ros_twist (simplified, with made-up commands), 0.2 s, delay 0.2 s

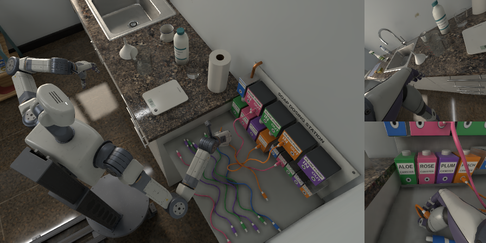R 537 -503 23, 47 35 -81, 60 -80 0, 10, tips 15 28 125, 16 63 127, 7 43 70, -10 40 63, -21 39 57. L 401 199 272, 0 0 -100, -100 0 0, 96, tips 15 12 123, 21 -106 124, 4 -106 125, -13 -107 122, -28 -104 102. Base. Camera -152 -688 1375, 42 26 -87, 47 -88 -4

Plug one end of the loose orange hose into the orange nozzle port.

right_twist: {linear: {x: -0.009, y: -0.019, z: 0.019}, angular: {x: 0.00, y: 0.00, z: 0.00}}
right_gripper: {position: 0.033}
right_thumb: {thumb_x: 0.000, thumb_y: 0.000, thumb_z: 0.000}
right_index: {index_x: 0.000, index_y: 0.000, index_z: 0.000}
right_middle: {middle_x: 0.000, middle_y: -0.005, middle_z: 0.003}
right_ring: {ring_x: 0.000, ring_y: 0.000, ring_z: 0.000}
right_little: {little_x: 0.000, little_y: 0.000, little_z: 0.000}
left_twist: {linear: {x: 0.000, y: 0.000, z: 0.000}, angular: {x: 0.00, y: 0.00, z: 0.00}}
left_gripper: {position: 0.096}
left_thumb: {thumb_x: 0.000, thumb_y: 0.000, thumb_z: 0.000}
left_index: {index_x: 0.000, index_y: 0.000, index_z: 0.000}
left_middle: {middle_x: 0.000, middle_y: 0.000, middle_z: 0.000}
left_ring: {ring_x: 0.000, ring_y: 0.000, ring_z: 0.000}
left_little: {little_x: 0.000, little_y: 0.000, little_z: 0.000}
cmd_vel: {linear: {x: 0.000, y: 0.000}, angular: {z: 0.00}}
